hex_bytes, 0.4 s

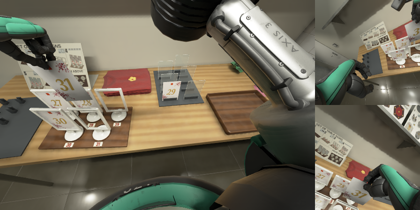R -300 161 277, -5 97 22, 7 -21 97, 0, tips 15 44 123, 24 52 125, 6 53 124, -10 43 56, -22 42 51. L -518 107 5, 1 100 -2, 48 -2 -88, 22, tips 15 -28 124, 24 -65 125, 6 -65 125, -10 -40 66, -21 -39 60. Base. Head -17 48. Camera 560, 1 76 65, 100 -1 0

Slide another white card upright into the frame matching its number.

7F0768899800800800FFF800800800800800800800800800800800800800800800800800800800800800C51800800800800800800800800800800800800800800800800800800800800
